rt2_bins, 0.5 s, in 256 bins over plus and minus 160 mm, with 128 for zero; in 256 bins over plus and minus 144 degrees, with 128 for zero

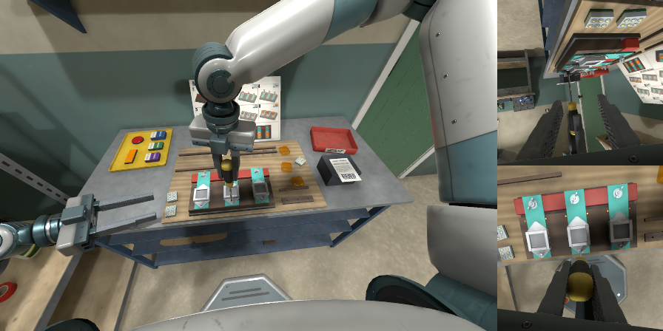R 416 16 214, 1 2 -100, -26 -96 -2, 29. L 373 238 155, 33 -91 -26, 94 34 0, 54. Base. Camera 130 -7 574, 65 -7 -75, -11 -99 0

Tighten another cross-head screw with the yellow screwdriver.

0 129 128 134 128 128 151 214 128 128 128 128 128 128 147 128 128 128
